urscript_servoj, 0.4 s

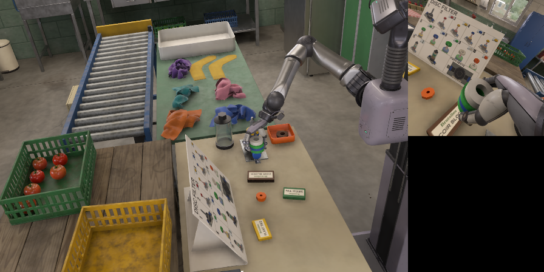R joints 130 50 38 117 67 26 -90, 513 -89 147, 0 42 -91, 100 0 0, 48, tips 12 8 105, 20 67 105, 5 69 105, -8 36 47. Torso joints 772. Base. Camera 750 1170 1093, -2 -83 -56, -99 10 -10
servoj([2.2683, 0.8752, 0.6557, 2.0497, 1.1618, 0.4614, -1.5748])
rq_move(104)
set_thumb([0.012, 0.008, 0.105])
set_index([0.020, 0.067, 0.105])
set_middle([0.005, 0.069, 0.105])
set_ring([-0.008, 0.036, 0.047])
set_torso([0.772])
set_base([0.000, 0.000, 0.0000])

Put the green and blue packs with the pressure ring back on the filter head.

servoj([2.5975, 1.1954, 0.4844, 2.0149, 1.7057, 0.6018, -2.3189])
rq_move(152)
set_thumb([0.014, 0.030, 0.102])
set_index([0.019, 0.057, 0.104])
set_middle([0.005, 0.057, 0.102])
set_base([0.000, 0.000, -0.0002])
